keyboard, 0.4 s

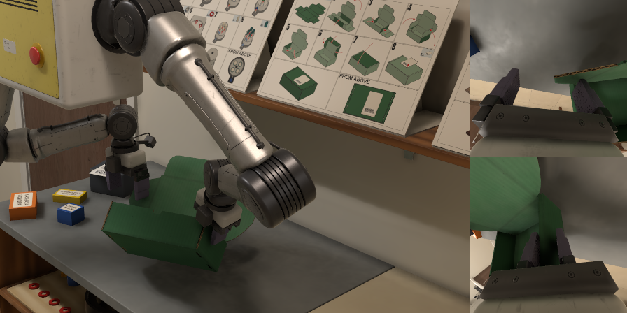R -42 701 1468, -15 91 40, 65 39 -65, 27. L -261 698 1708, 3 100 0, 74 -2 -67, 94. Base. Camera 855, 0 34 94, 100 -1 0

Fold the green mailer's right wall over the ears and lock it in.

R> d25 r17 s36 i5 q3 j14 x27
